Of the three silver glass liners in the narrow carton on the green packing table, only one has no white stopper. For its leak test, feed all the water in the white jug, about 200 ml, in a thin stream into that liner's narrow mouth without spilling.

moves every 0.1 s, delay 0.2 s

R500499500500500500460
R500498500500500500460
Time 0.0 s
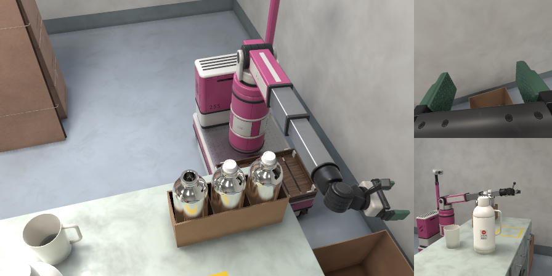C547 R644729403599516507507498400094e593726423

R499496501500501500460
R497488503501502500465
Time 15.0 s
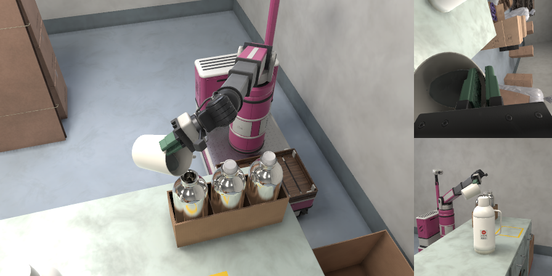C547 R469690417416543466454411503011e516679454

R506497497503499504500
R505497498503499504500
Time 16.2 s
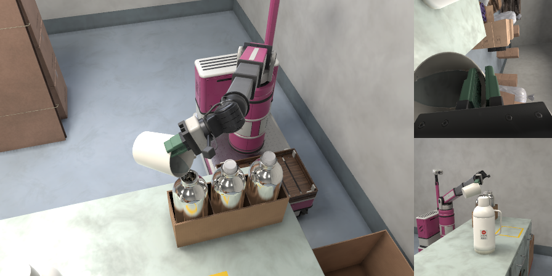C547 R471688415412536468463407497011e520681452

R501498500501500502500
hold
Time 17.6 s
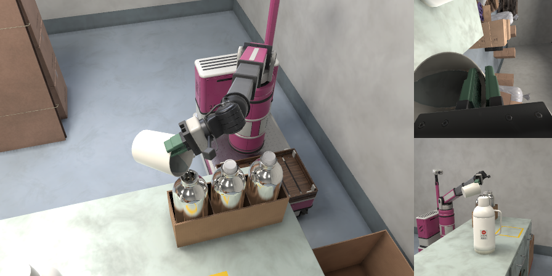C547 R471688415411533469467406495011e520682452

R502498499501500501500
hold
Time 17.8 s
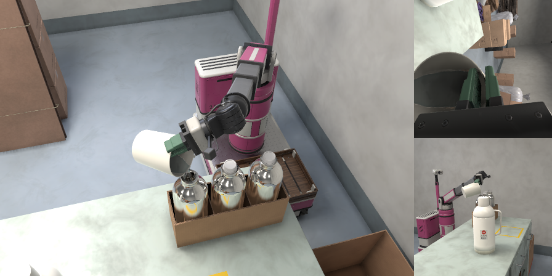C547 R471688415411533469466406495011e520682452

hold
R501498500
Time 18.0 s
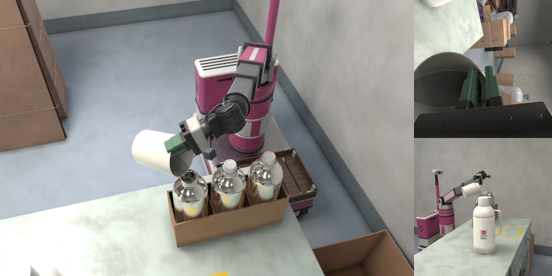C547 R472688415411533469467406495011e521682452

R501498500501500502500
hold
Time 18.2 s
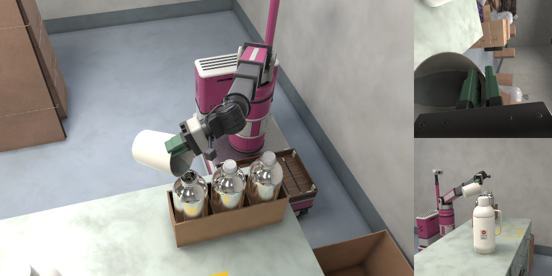C547 R472688415411533469467406495011e521682452

R502498500
hold
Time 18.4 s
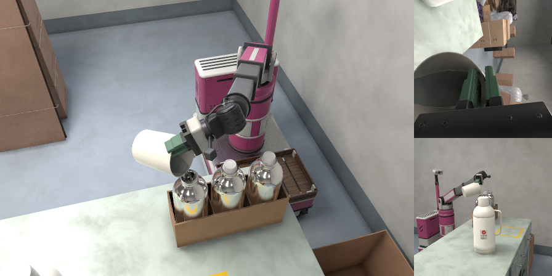C547 R472688415410532469468405494011e521682452

hold
R501498500501500501500
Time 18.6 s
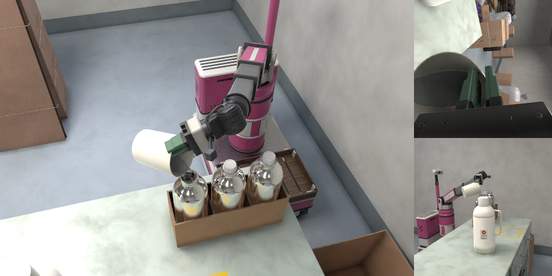C547 R472688415410532469468405494011e521682452

hold
R501498499501500502500
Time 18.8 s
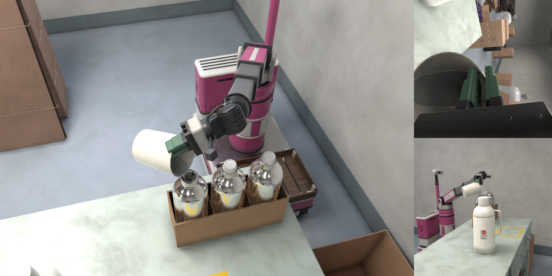C547 R472688415410532469468405494011e521682452

hold
hold
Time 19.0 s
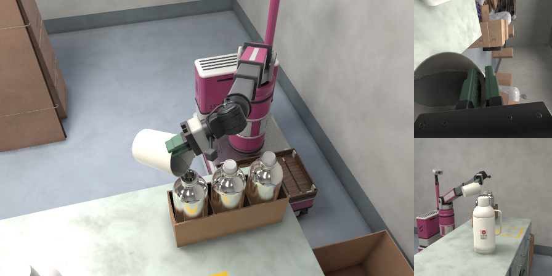C547 R472688415410532470469405494011e521682451

R502498500
hold
